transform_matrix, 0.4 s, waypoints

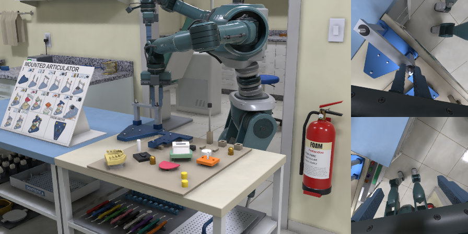R 398 -124 1191, 0 0 -100, 0 -100 0, 110. L 379 220 980, 0 0 -100, -99 16 0, 16. Base. Camera 416 1707 1332, -7 -96 -26, -100 8 -2
right matrix: 1.000 0.000 -0.001 0.398 0.000 -1.000 0.000 -0.124 -0.001 0.000 -1.000 1.191; gripper: 0.110
left matrix: -0.164 -0.986 0.004 0.379 -0.986 0.164 0.000 0.220 -0.001 -0.004 -1.000 0.980; gripper: 0.016
base: 0.000 0.000 0.000

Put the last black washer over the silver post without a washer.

left matrix: -0.164 -0.986 0.005 0.379 -0.986 0.164 0.000 0.220 -0.001 -0.004 -1.000 0.980; gripper: 0.027
